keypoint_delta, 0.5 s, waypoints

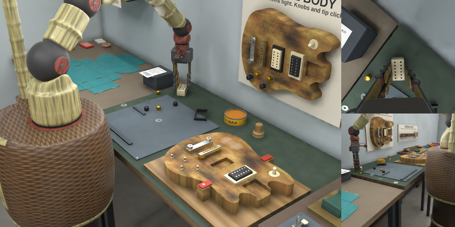R 37 835 1819, 0 100 0, 97 0 -24, 38. Base. Camera 1695, -1 47 88, 100 2 0

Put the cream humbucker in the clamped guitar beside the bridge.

R507475466509499498489499499 B500500500
